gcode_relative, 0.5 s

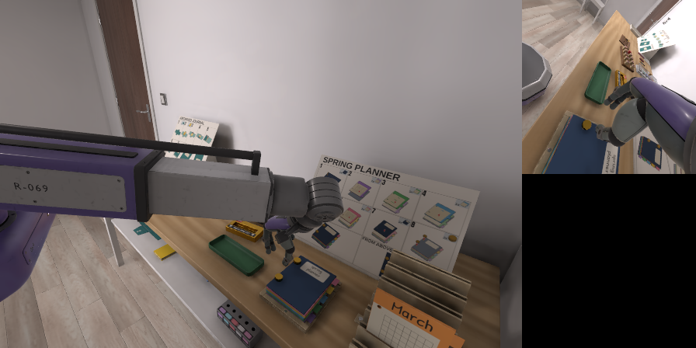R 616 -171 107, 5 0 -100, -12 99 -1, 40, tips 16 20 122, 23 74 123, 7 75 122, -9 31 79, -18 32 70. Base. Camera 345 -559 517, 46 80 -38, 87 -49 1

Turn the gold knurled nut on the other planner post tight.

G91 G1 X4.9 Y9.4 Z18.0 A-0.4 B2.3 C16.2 S40.3
